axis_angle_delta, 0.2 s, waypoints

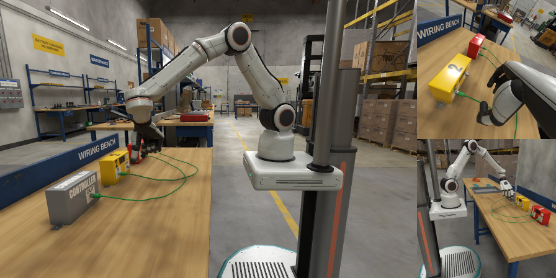R 645 55 100, 21 -1 -98, -10 -100 -1, 30, tips 23 31 157, 23 102 158, 9 62 105, -14 57 92, -31 56 83. Base. Camera 333 902 362, 2 -98 -20, -100 -2 0

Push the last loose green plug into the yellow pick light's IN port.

position: -3.4 0.1 3.0; rotation: -0.20 0.93 -0.30 0.6; gripper: 3.0; thumb: 0.0 0.0 0.0; index: 0.0 -0.1 -0.1; middle: 0.0 0.0 0.1; ring: 0.0 0.0 0.2; little: 0.0 -0.1 0.2
base: 0.0 0.0 0.0
